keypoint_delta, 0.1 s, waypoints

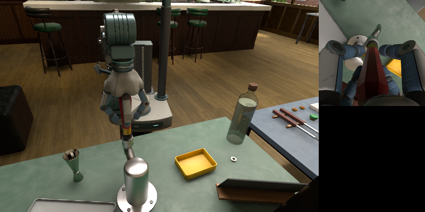R -91 361 489, 0 100 -1, 97 0 26, 44, tips 0 -31 157, 32 0 157, 0 32 158, -32 0 157. Base. Camera 1556, 2 55 84, 100 -4 0

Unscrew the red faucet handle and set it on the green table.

R501500500513501554483501448t500500500i500500500m500500500r500500500 B500500500
